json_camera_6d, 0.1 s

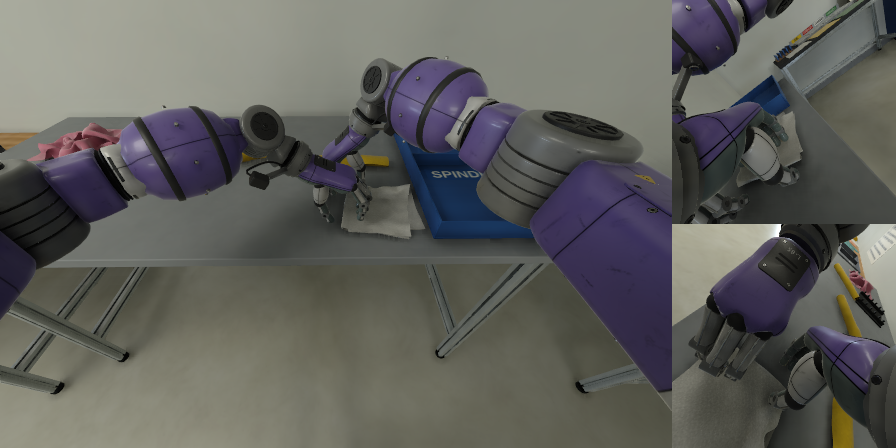R 22 -86 563, 19 68 71, -98 13 14, 46, tips 15 16 125, 21 78 125, 4 77 125, -13 77 122. L 18 -18 498, 21 68 70, -98 14 15, 46, tips 15 -16 125, 21 -78 125, 4 -77 125, -13 -78 122. Base. Head 0 46. Camera 1239, 0 -70 -72
{"right": {"position": [0.022, -0.086, 0.563], "rotation": [-0.003, 0.720, -0.694, -0.981, 0.132, 0.142], "gripper": 0.046, "thumb": [0.015, 0.016, 0.125], "index": [0.021, 0.078, 0.125], "middle": [0.004, 0.077, 0.125], "ring": [-0.013, 0.077, 0.122]}, "left": {"position": [0.018, -0.018, 0.498], "rotation": [-0.003, 0.716, -0.699, -0.978, 0.144, 0.152], "gripper": 0.046, "thumb": [0.015, -0.016, 0.125], "index": [0.021, -0.078, 0.125], "middle": [0.004, -0.077, 0.125], "ring": [-0.013, -0.078, 0.122]}, "base": [0.000, 0.000, 0.000], "head": [0.000, 0.800]}

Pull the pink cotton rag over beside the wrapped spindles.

{"right": {"position": [0.021, -0.090, 0.559], "rotation": [-0.004, 0.720, -0.694, -0.984, 0.120, 0.129], "gripper": 0.046, "thumb": [0.015, 0.016, 0.125], "index": [0.021, 0.078, 0.125], "middle": [0.004, 0.077, 0.125], "ring": [-0.012, 0.077, 0.122]}, "left": {"position": [0.017, -0.022, 0.494], "rotation": [-0.003, 0.716, -0.699, -0.980, 0.138, 0.146], "gripper": 0.045, "thumb": [0.015, -0.017, 0.125], "index": [0.021, -0.078, 0.125], "middle": [0.004, -0.078, 0.125], "ring": [-0.013, -0.078, 0.122]}, "base": [0.000, 0.000, 0.000], "head": [0.000, 0.798]}
